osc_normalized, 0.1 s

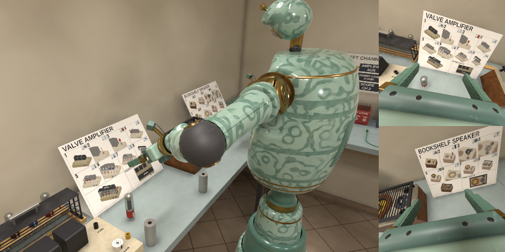R 408 -400 261, 82 0 -57, -2 -100 -2, 108. L 418 360 258, 83 0 -56, 2 -100 2, 106. Base. Camera -174 968 735, 50 -77 -40, -84 -55 0

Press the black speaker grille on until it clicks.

[0.000, 0.000, 0.000, 0.000, 0.000, 0.000, -0.96, -0.015, 0.063, -0.006, 0.000, 0.000, 0.000, -0.94, 0.000, 0.000, 0.000]
